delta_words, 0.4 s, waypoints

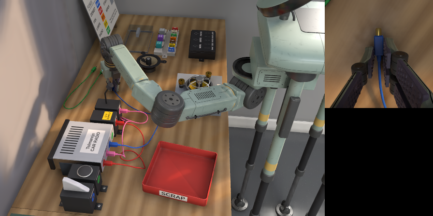R -214 937 1201, -11 97 21, 89 0 46, 12. Base. Camera 960, 0 66 75, 100 0 0

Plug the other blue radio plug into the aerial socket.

R right 17 up 58 near 18 tipnear 1 ccw 2 tipleft 6 close 12
